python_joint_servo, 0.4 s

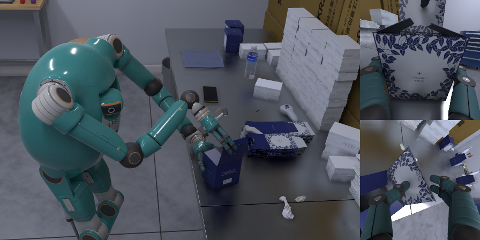R joints 57 -4 -29 87 -28 -100 97, 598 -24 969, 76 -31 -57, 15 -77 62, 40, tips 0 -29 145, 12 28 146, -12 28 146. L joints 34 37 -49 81 -158 -18 -69, 552 53 826, 67 -75 0, -75 -67 0, 126, tips 0 74 146, 12 -73 147, -12 -72 147. Torso joints 475. Base. Camera 669 -1266 1894, -17 82 -55, 97 24 4
right.servo_j([0.996, -0.065, -0.503, 1.516, -0.493, -1.741, 1.689])
right.gripper.move(0.040)
right.move_thumb(0.000, -0.029, 0.145)
right.move_index(0.012, 0.028, 0.146)
right.move_middle(-0.012, 0.028, 0.146)
left.servo_j([0.595, 0.642, -0.859, 1.419, -2.762, -0.318, -1.204])
left.gripper.move(0.126)
left.move_thumb(0.000, 0.074, 0.146)
left.move_index(0.012, -0.073, 0.147)
left.move_middle(-0.012, -0.072, 0.147)
torso.move(0.475)
base.move(0.000, 0.000, 0.000)

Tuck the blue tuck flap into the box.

right.servo_j([0.987, -0.132, -0.422, 1.625, -0.306, -1.803, 1.611])
right.gripper.move(0.030)
right.move_thumb(0.000, -0.022, 0.144)
right.move_index(0.012, 0.022, 0.145)
right.move_middle(-0.012, 0.022, 0.145)
left.servo_j([0.596, 0.643, -0.857, 1.421, -2.761, -0.316, -1.203])
left.gripper.move(0.114)
left.move_thumb(0.000, 0.066, 0.149)
left.move_index(0.012, -0.067, 0.150)
left.move_middle(-0.012, -0.066, 0.149)
